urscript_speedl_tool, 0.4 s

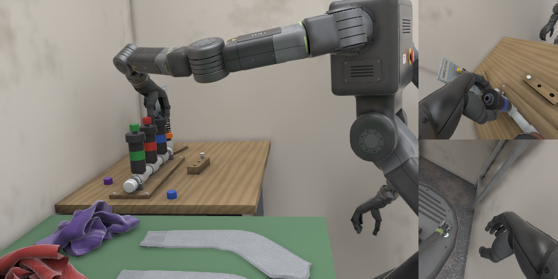R 534 703 1581, 0 100 0, -86 0 51, 40, tips 15 20 124, 21 74 126, 4 75 125, -12 75 122, -28 77 109. L -176 224 1442, 0 100 0, -44 0 -90, 47, tips 17 -15 125, 24 -76 125, 6 -76 125, -10 -42 56, -22 -42 51. Base. Camera 1180, -1 20 98, 100 6 0

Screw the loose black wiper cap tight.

speedl(in_tool([0.000, 0.000, 0.000, 0.00, 0.00, 0.00]), a=5) # right
rq_move(149) # right
set_thumb([0.000, 0.000, 0.000]) # right
set_index([0.000, 0.000, 0.000]) # right
set_middle([0.000, 0.000, 0.000]) # right
set_ring([0.000, 0.000, 0.000]) # right
set_little([0.000, 0.000, 0.000]) # right
speedl(in_tool([0.001, 0.000, 0.000, 0.00, -0.01, 0.09]), a=5) # left
rq_move(171) # left
set_thumb([-0.002, 0.002, -0.002]) # left
set_index([0.000, 0.000, 0.000]) # left
set_middle([0.000, 0.000, 0.000]) # left
set_ring([-0.001, -0.003, -0.001]) # left
set_little([0.000, 0.000, 0.000]) # left
set_base([0.000, 0.000, 0.000])
